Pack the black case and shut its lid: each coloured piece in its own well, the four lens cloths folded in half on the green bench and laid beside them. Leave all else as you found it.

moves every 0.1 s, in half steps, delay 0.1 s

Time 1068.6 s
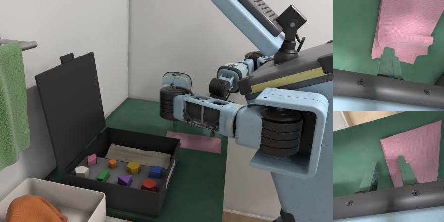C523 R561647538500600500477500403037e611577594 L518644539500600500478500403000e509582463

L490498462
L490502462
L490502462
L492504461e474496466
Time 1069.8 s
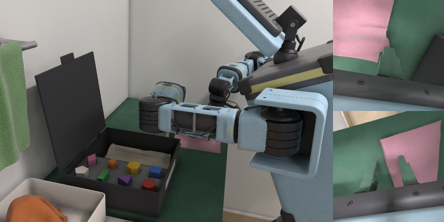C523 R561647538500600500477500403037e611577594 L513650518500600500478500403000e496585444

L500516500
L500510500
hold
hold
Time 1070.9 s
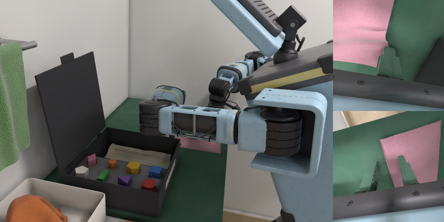C523 R561647538500600500477500403037e611577594 L513653518500600500478500403000e497586445

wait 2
L498504501
L495504503500502500500
L490502503498506501500
L487502504498508501500
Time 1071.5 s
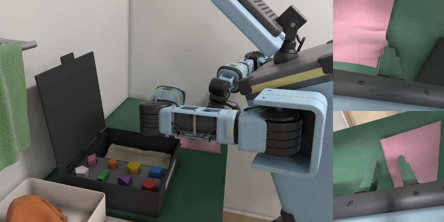C523 R561647538500600500477500403037e611577594 L513653519500600500476500403000e497586445

L483504506500508500500
L482504504500508500500
L480502505498508501500
L481502507498510501500
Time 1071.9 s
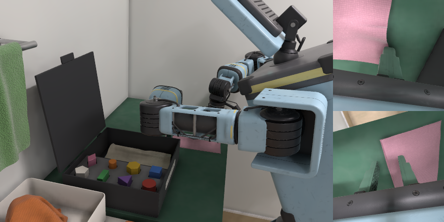C523 R561647538500600500477500403037e611577594 L510653519500600499470499404000e497586445

L481504507501510502500
L483504506501510502500
L484502508500510500500
L484502508500510500500
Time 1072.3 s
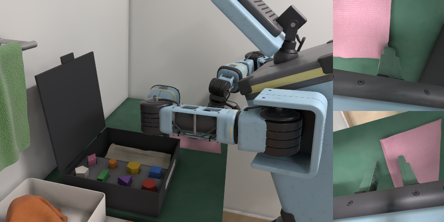C523 R561647538500600500477500403037e611577594 L507653521500600499463499407000e498586446

L487504506500508500500
L491504504
L493504504500502500500
L495504503501502502500
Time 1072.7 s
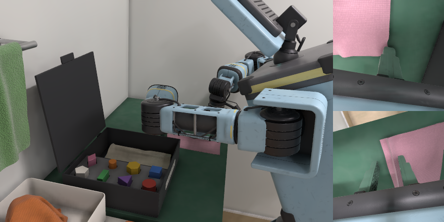C523 R561647538500600500477500403037e611577594 L505653522500600499459499409000e498586447

hold
hold
L499496503
R498502501 L499488503500498500534
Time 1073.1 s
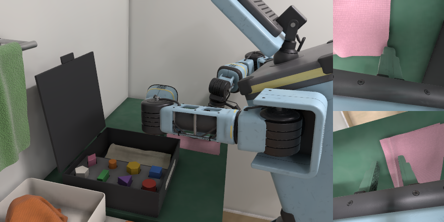C523 R561647538500600500477500403037e611577594 L504653522500600499458499409000e498586447

L504476507500496500500
R500502500 L509472513500494500500
R502502499 L515476522500494500500
L517484530500492500500
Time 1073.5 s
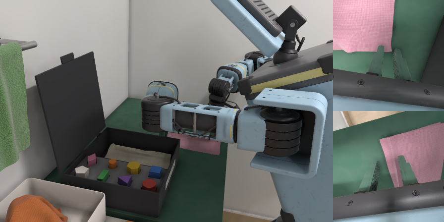C523 R561648538500600500477500403037e611578594 L505648524500600499461499408033e499584449

R499502498 L517490534500490500500
L520492537500490500500
R500502500 L520494537502492499500
R500502500 L519496535502492499500
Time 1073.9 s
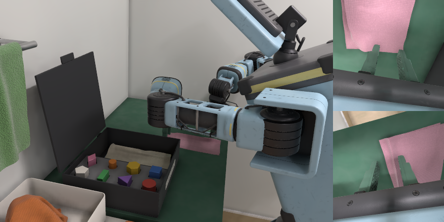C523 R561648538500600500477500403037e610578594 L509646532500600499467499406034e504584456

L517498534500492500500e528494535
R499502498 L519502535500492500500e532494538
L518504536501494502500
R500502500 L519506535500494500500
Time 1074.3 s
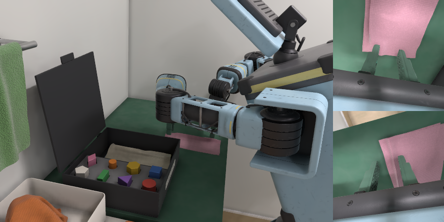C523 R561648538500600500477500403037e610578594 L513646539500600500473500404034e511583464

R500502500 L518506531500494500500
R500502500500500500497 L516506528500494500500
L511504522
L507502514503498501500
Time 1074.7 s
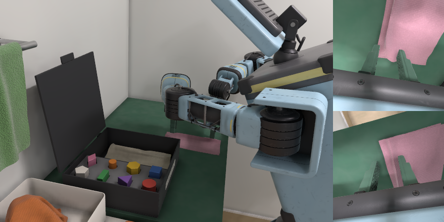C523 R561649538500600500477500403034e610578594 L517647546500600499477499403034e518584470

L504502507503498501500
R499500498
hold
hold
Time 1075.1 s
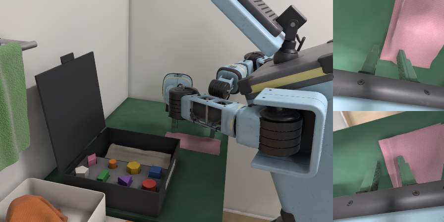C523 R560649537500600500477500403034e610578594 L517647547500600500478500403034e518585470

hold
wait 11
R500508500498500501500 L500506500
R500514500 L502514499
R501518502 L502518499
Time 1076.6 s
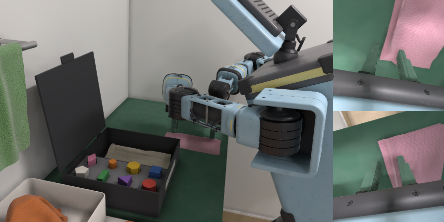C523 R560650537500600500477500403034e610579594 L517649547500600500478500403034e518585470

R500518500500498500500 L500518500
R500516500 L500516500
R500510500e497498499 L501512502
R500506500
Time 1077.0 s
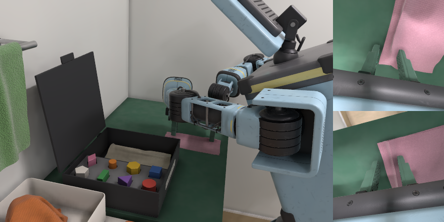C523 R561653538500600500478499402034e610580593 L517652547500600500478500402034e519587471

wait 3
L500500500
R500502500 L500502500
R500504500 L500506500
R500506500 L500506500
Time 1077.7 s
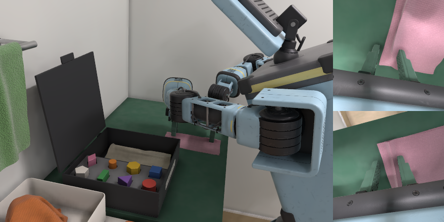C523 R560654538500600500478500402034e610580593 L517653547500600500478500403034e519588471

L500506500
R500506500 L500506500
hold
hold
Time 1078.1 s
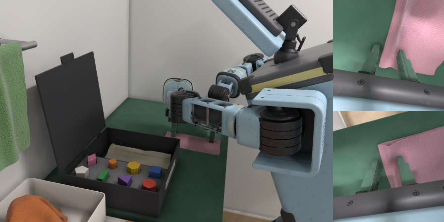C523 R560654537500600500478499402034e610580593 L518653547500600500478500403034e520588471

hold
L499506498
R498504496 L498506496
R499504494500500500494 L498504492499500498494
R498504492 L497506490
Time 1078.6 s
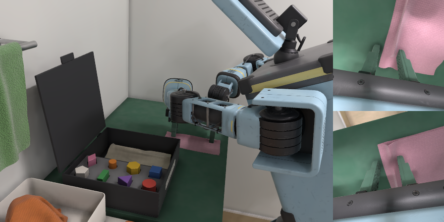C523 R560654537500600499478499402033e609581593 L517653547500600500478500403034e519588470

R498504492500500500489 L498506492500500500492
R498504492 L496504493
R499504494502500499493 L496506493500500500492
R498504492 L497506490
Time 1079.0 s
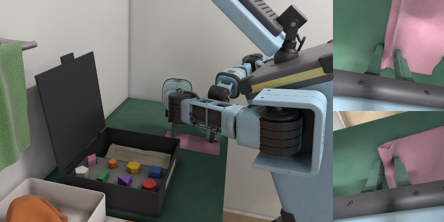C523 R560654535499600499478499402017e608581593 L517653545500600500477500403017e517588469

R498504492500500500494 L496506491500498500494
R498506492 L496504491
R499504494500500500495 L496506493499500498495
R500504496499500498495 L497506495499500498495
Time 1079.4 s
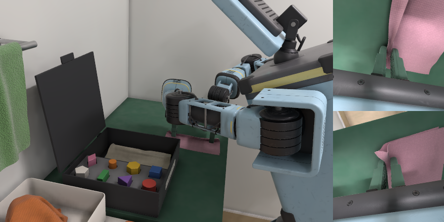C523 R560654534499600500478500402009e606581592 L517653544500600500478500402006e515588467

hold
hold
R500506500
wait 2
R500504500
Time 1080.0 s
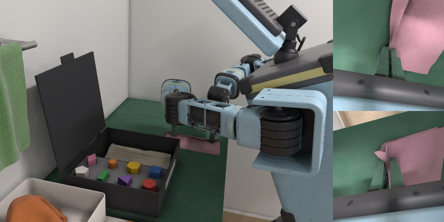C523 R560654534500600499478499402008e606581592 L517653544500600501478501403003e515588467

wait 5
R500506500
hold
hold
R500504500
hold
hold
hold
hold
R500506500
hold
hold
R500504500
hold
hold
hold
R500506500
hold
hold
R500504500
hold
hold
hold
R500506500
hold
hold
R500504500
hold
hold
hold
R500506500
hold
hold
R500504500
hold
hold
hold
R500506500
hold
hold
R500498496 L499498494
R499488494 L498488492
R498476492 L496476491
R497468490500502500500 L497468488
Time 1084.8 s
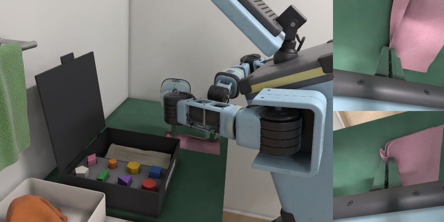C523 R559652533500600499478499402003e606580592 L516650542500600500478500402003e513587466

R498462487 L498464487
R498460487 L497462488
R494460487 L494460487
R493462486 L491460487498500501500
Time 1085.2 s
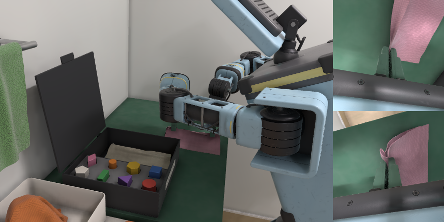C523 R558643530500600500477500403003e604576591 L516642540500600500478500403003e510583463

R491462487 L489462487
R489462487 L489462487
R488462488 L487464486
R487462486 L485464487e486474485
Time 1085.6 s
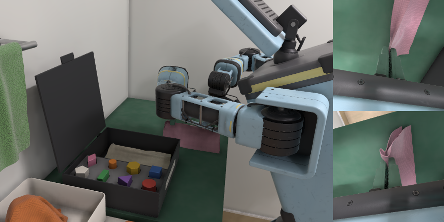C523 R556635528500600500478500403003e600572590 L513634537500600500478500402003e507579460

R487464486 L486464489
R487464486e482472491 L486464489
R488466488 L486466489
R488470488 L488470488
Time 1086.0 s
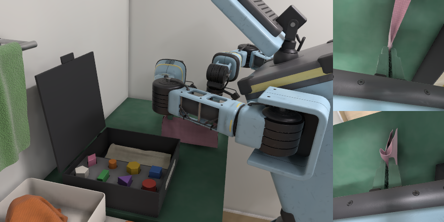C523 R553628525500600500477500403003e597567588 L511626534500600500478500403003e504574458

R491478491 L489478492
R493484495 L493486495
L496492497
hold
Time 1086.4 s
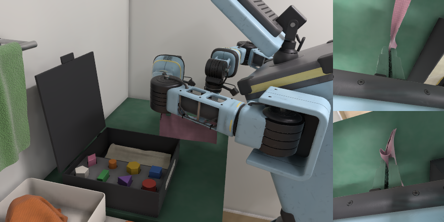C523 R552624524500600500477500403003e595565587 L509623533500600499478500402003e503572457

hold
hold
hold
hold
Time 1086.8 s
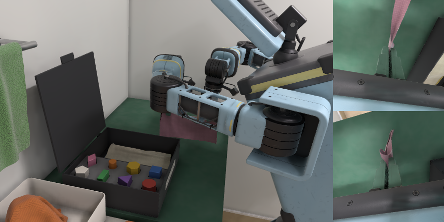C523 R552624524500600500477500403003e595565587 L509623533500600499478499403003e503572457

hold
hold
hold
hold
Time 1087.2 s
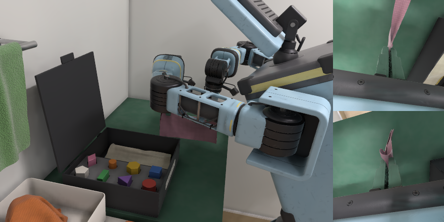C523 R552624524500600500477500403003e595565587 L509623533500600499478499402003e503572457

hold
hold
hold
hold
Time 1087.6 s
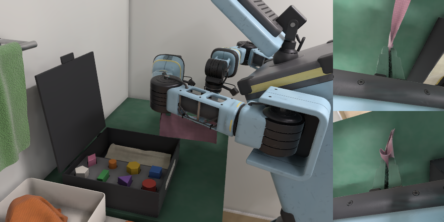C523 R552624524500600500477500403003e595565587 L509623533500600499478499403003e503572457

hold
R496490497 L495492498
R492480493 L490482494
R486470489 L484470490
R482464486 L480464487
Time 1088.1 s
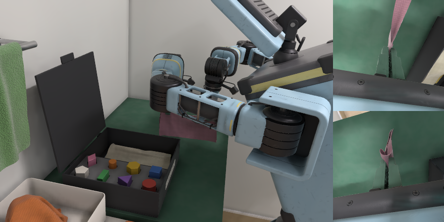C523 R551621523500600500477500403003e593563586 L508620532500600500478500403003e503571456

R479458484 L475458486
R478456482 L475456486
R478456482 L475456486
R477456485 L474458484503500501500e490472485
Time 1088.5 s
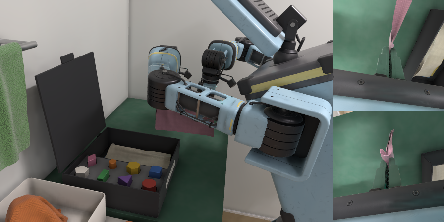C523 R546612519500600500477500403003e589559582 L503611529500600500478500403003e501566453

R473460482 L471458483
R472462478 L468462480
R468470476 L464470477
R463474474 L461474475498500501500
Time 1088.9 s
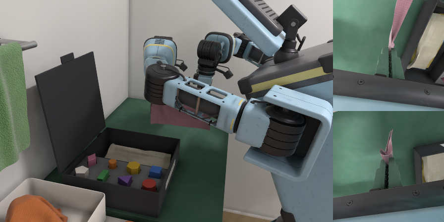C523 R540604515500600500477500403003e583554577 L497602525500600501478501403003e499562448

R460480473498500501500e470486470 L457482472496500502500
R459486471496500502500e472486469 L455486473496500502500
R459492471 L455492471
R458496469496500500500 L454496469496500502500
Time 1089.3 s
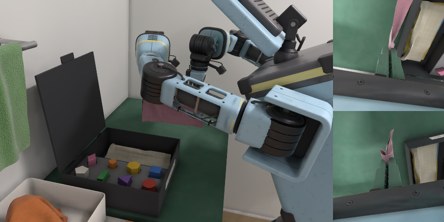C523 R531600509499600499477498403003e576552570 L489599519500600499477499403003e496561444

R455498468 L452498470496500502500
R456500470 L453500472496500502500e493490486
R458500469496498502500 L455502471496500502500
R458500469 L454500469
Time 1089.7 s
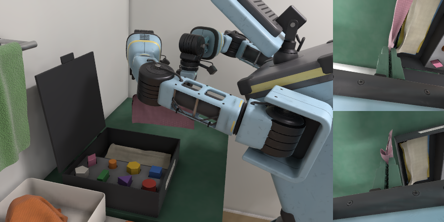C523 R522599503499600497477497403003e570552563 L479598512499600496477496403003e495559440

R456504470496500500500 L454504469496498502500
R456502470 L452500470496498502500
R459502467496500502500 L454500469496500502500
R461502466496500502500 L457502468496500502500
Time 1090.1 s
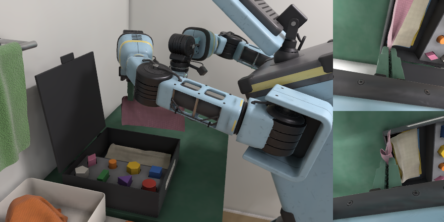C523 R512599496499600494478494403003e564553554 L470598506499600494478494403003e493559437

R464502462496500500500 L459504462496500502500
R466504459494500501500 L462506459495500503500
R469506455490500503500 L467506456491500504500
R474508452488500504500 L471508454487500504500
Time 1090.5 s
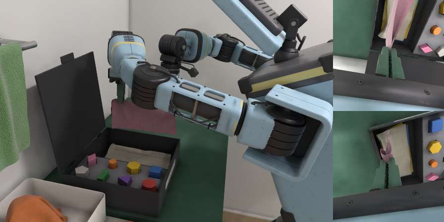C523 R505600488498599490478490403003e560555546 L462598497498600491478491403003e492560432

R481512447486500503500 L476510452485500505500e495488476
R484514445486500503500 L481512447485500505500e494480470
R488518448484500503500 L483516448485500505500e493488472
R489522450485500505500 L485520452487500504500e493494472
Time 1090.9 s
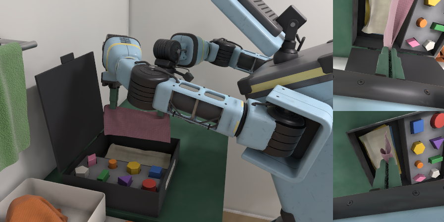C523 R500602477495598480478480405003e557559541 L458601487496598480478480404003e490557427

R491534460488500503500 L489532459488500503500e492498475
R494540465 L490540467e492500475
R497548475 L494550478e493514481
R497550486 L496550487
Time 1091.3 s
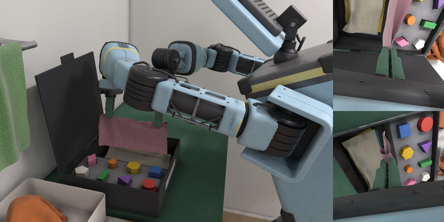C523 R498609469493596474478473406003e555564538 L456608478494596474479473406003e489558422

R501550493 L496550493
R502544495 L496544497
R500536496 L499534498
R502526495 L499524498
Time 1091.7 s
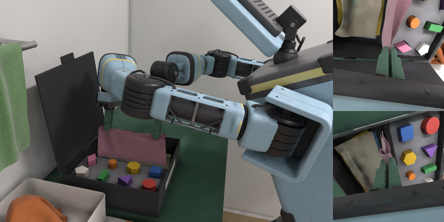C523 R498618467493596474478473406003e554569537 L455617477494596474479473406003e488563420

L500514500
R503506501
L498502501
L498502501
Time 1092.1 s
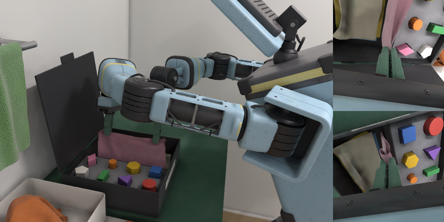C523 R498620467493596474478473406003e554570537 L456619477494596474479473406003e488564420

hold
hold
hold
hold
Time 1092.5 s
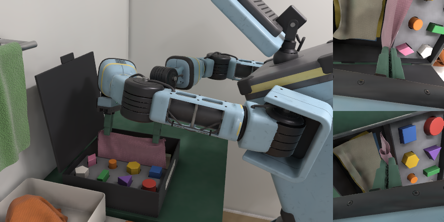C523 R498621467493596474478473406003e554570537 L455619477494596474479473406003e488564420

hold
R502508499 L498506501
R502514499 L498512501
R502520499497498499500 L499520498498502501500
